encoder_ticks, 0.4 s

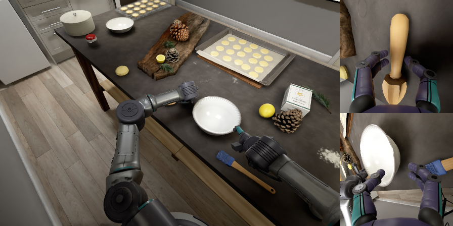R joints 131 3 63 92 101 36 30, 382 101 115, 49 46 -74, -30 -70 -64, 34, tips 0 -23 96, 8 22 97, -8 22 97. L joints 97 57 81 76 58 80 -87, 447 408 21, 33 50 -80, -24 -77 -58, 23, tips 0 17 96, 8 -17 97, -8 -16 97. Torso joints 246. Camera 33 54 598, 43 44 -79, 71 -70 0
3538,2088,2769,3093,3199,2461,2388,34,0,-23,96,8,22,97,-8,22,97,3152,2692,2974,2914,2710,2960,1054,23,0,17,96,8,-17,97,-8,-16,97,246

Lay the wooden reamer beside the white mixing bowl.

3538,2088,2769,3093,3199,2461,2389,33,0,-23,96,8,22,97,-8,22,97,3162,2694,2975,2921,2713,2971,1052,27,0,20,96,8,-19,96,-8,-18,97,246
